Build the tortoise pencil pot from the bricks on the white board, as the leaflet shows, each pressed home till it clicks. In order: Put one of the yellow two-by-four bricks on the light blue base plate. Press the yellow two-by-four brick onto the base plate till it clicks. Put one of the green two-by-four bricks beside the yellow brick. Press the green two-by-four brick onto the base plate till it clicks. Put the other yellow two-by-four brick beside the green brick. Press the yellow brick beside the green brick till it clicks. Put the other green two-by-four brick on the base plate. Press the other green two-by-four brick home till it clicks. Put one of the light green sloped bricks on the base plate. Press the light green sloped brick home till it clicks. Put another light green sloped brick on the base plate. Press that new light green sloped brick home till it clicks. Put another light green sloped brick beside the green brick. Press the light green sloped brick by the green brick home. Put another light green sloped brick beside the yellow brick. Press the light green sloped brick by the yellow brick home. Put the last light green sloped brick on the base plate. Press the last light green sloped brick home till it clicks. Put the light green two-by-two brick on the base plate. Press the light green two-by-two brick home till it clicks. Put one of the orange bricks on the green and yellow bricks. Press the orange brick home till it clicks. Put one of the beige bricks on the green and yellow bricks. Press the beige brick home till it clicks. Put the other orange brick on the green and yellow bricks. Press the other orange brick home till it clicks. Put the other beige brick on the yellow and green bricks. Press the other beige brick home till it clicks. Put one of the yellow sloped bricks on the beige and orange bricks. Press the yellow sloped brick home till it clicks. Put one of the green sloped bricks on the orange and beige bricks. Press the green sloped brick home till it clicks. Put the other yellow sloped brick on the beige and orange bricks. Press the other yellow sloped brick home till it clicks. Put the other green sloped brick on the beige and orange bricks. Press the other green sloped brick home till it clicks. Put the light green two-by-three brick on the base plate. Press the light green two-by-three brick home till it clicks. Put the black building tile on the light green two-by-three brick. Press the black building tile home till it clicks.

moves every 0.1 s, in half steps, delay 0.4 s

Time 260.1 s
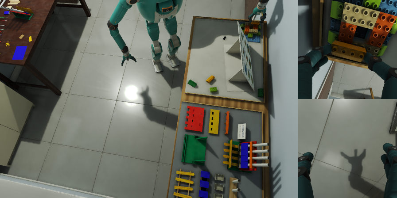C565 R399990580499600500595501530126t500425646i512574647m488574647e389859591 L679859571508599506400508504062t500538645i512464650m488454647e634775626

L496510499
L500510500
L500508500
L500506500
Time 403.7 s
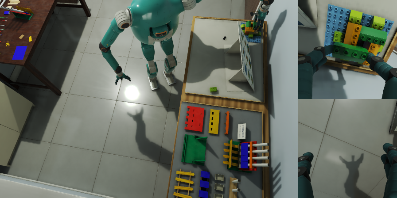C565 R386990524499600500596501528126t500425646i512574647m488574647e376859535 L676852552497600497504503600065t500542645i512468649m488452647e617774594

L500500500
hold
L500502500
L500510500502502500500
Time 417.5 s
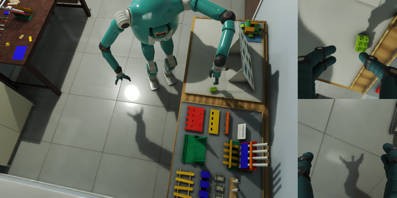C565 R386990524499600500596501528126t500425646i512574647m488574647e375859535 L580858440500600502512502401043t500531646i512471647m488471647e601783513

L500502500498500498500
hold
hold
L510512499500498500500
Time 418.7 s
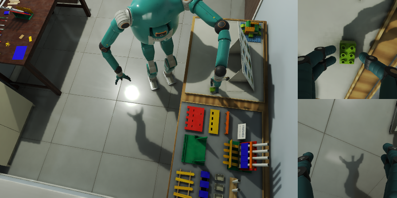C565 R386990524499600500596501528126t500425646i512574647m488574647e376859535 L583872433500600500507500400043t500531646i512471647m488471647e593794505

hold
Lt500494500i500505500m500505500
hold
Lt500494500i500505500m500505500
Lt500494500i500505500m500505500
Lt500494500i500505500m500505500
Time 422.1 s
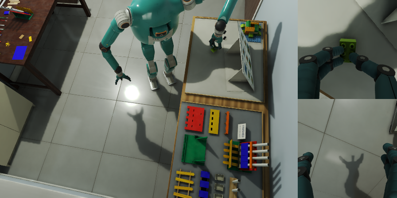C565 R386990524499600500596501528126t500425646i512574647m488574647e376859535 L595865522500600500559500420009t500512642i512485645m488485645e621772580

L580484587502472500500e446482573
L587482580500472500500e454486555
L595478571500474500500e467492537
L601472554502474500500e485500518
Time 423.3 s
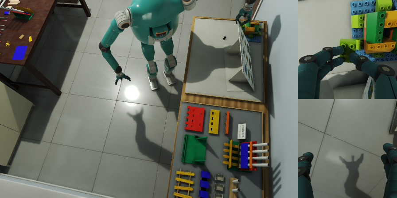C565 R386990524499600500596501528126t500425646i512574647m488574647e375859535 L652852561499600500595500468009t500512642i512485645m488485645e604765614

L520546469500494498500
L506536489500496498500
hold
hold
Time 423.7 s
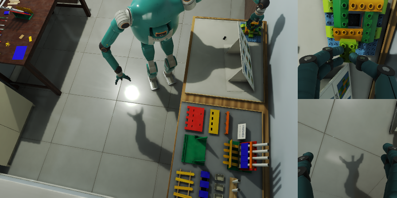C565 R386990524499600500596501528126t500425646i512574647m488574647e376859535 L667854547499600500597501478009t500512642i512485645m488485645e615769597

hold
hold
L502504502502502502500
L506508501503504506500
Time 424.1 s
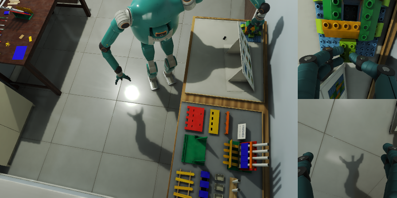C565 R386990524499600500596501528126t500425646i512574647m488574647e376859535 L669860544499600500598501480009t500512642i512485645m488485645e618771590

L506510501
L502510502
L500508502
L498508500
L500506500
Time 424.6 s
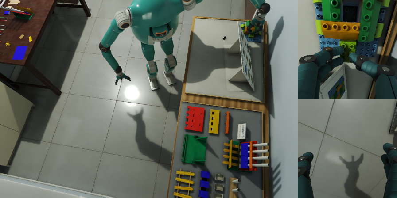C565 R386990524499600500596501528126t500425646i512574647m488574647e376859535 L669861545498600501598502479009t500512642i512485645m488485645e619771589

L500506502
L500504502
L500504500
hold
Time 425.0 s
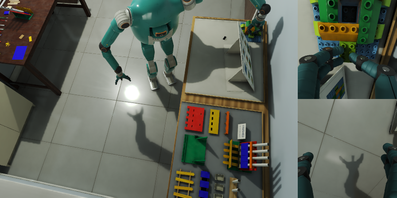C565 R386990524499600500596501528126t500425646i512574647m488574647e376859535 L670863545497600501598503479009t500512642i512485645m488485645e619772588

hold
Lt500479488i500518492
Lt500489494i500509496m500508496
Lt500511502i500490501m500489501
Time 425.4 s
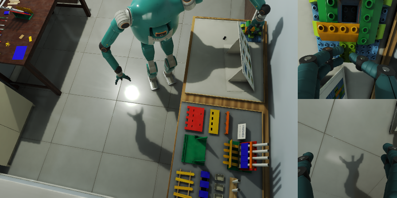C565 R386990524499600500596501528126t500425646i512574647m488574647e376859535 L670864545497600501598503479009t500512642i512485645m488485645e619772587

Lt500528504i500476502m500476502
Lt500532504i500473502m500473502
Lt500530501i500481501m500481501
Lt500511500m500492500
L500500500t500501500i500498500
hold
Lt500497500
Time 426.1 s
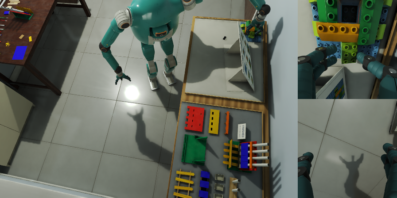C565 R386990524499600500596501528126t500425646i512574647m488574647e376859535 L670864545497600501598503479047t500532646i512468647m488468646e619772587

L500498500
L500496500
L500494500
L500494500
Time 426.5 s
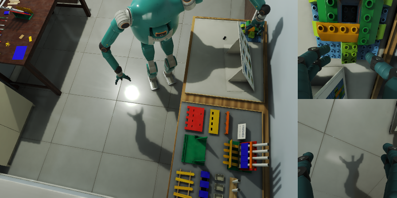C565 R386990524499600500596501528126t500425646i512574647m488574647e376859535 L670864545497600501598503479065t500543646i512460647m488460646e619772587

L498492500
L494490503
L489490506500500502500
L481490511501500506500
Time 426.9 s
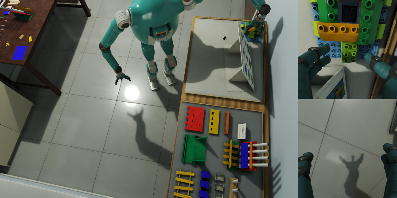C565 R386990524499600500596501528126t500425646i512574647m488574647e376859535 L670863545497600501598503479064t500541645i512460647m488460646e619772587

L474492514501500506500
L470494517501500506500
L470496517501500506500
L477498511501500506500
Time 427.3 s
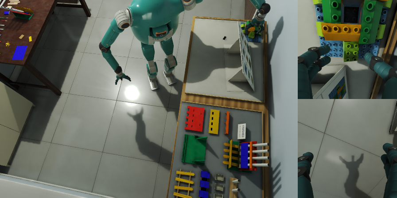C565 R386990524499600500596501528126t500425646i512574647m488574647e376859535 L669861546497600501598504479064t500541645i512460647m488460646e619771589

L485500508
L492502503500500502500
L496500501500500502500
L500500500
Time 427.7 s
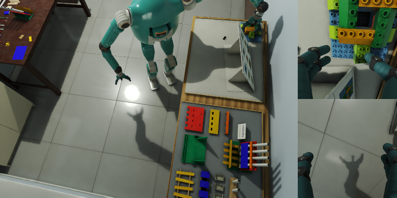C565 R386990524499600500596501528126t500425646i512574647m488574647e376859535 L662860549492600502597508479064t500541645i512460647m488460646e617770594

hold
hold
L498502500
L498506500
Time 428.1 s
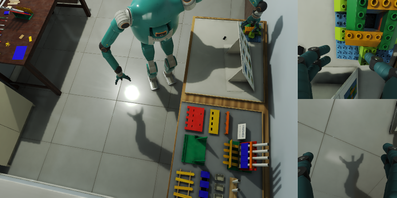C565 R386990524499600500596501528126t500425646i512574647m488574647e376859535 L660860550490599502597510479064t500541645i512460647m488460646e616769595

L500508500
L500508500
L500506500
L500508500
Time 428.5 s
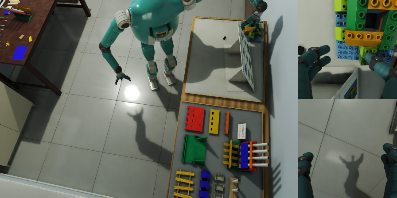C565 R386990524499600500596501528126t500425646i512574647m488574647e376859535 L660860550490599502597510479064t500541645i512460647m488460646e616769595

L500508500
L500508500
hold
hold
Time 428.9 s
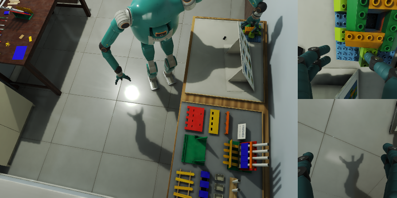C565 R386990524499600500596501528126t500425646i512574647m488574647e376859535 L660862550490599502597510479064t500541645i512460647m488460646e616769594

hold
L500508500
L502512500t500502501
L502516500
L500520500
L500522502
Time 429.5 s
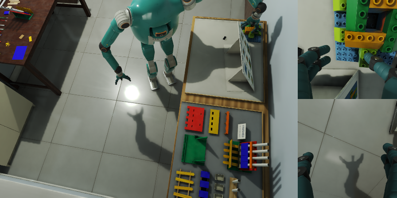C565 R386990524499600500596501528126t500425646i512574647m488574647e376859535 L660863550490600502597510479063t500540645i512460647m488460646e617770594

L500524502t500505501
L500524502t500506501
Lt500507501
Lt500509502
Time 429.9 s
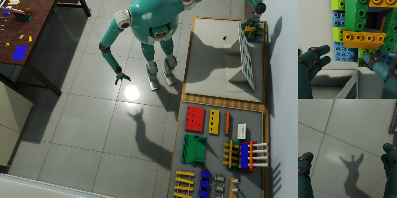C565 R386991524499600500596501528126t500425646i512574647m488574647e376859535 L661864550492600502597509479061t500538645i512460647m488460646e617770593

Lt500510502
L498520502t500511502
L496506503t500511502
L496490503t500512502
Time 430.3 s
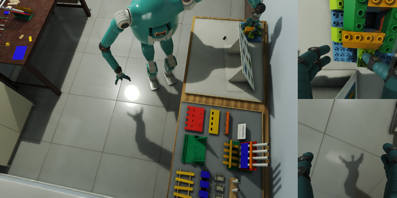C565 R386991524499600500596500528126t500425646i512574647m488574647e376859535 L661864550494600501598507479059t500537644i512460647m488460646e617770593

L498474502e498502510
L498460502
L498456500t500499500
L500462500t500494499
L500474500t500493499
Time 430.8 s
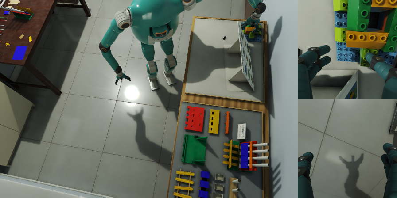C565 R386990524499600500596501528126t500425646i512574647m488574647e376859535 L660862550491600502597509479068t500546646i512460647m488460646e616769594

L500484500
L500492500
hold
L500500500
